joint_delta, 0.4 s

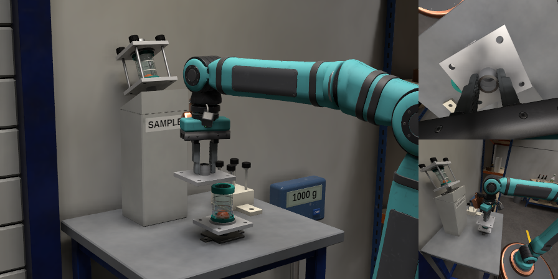R joints -31 -14 104 0 89 29, 450 236 187, 0 1 -100, -4 100 1, 28. Camera -888 584 529, 95 -25 -19, -26 -97 1

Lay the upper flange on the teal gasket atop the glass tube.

R576501507496496412472
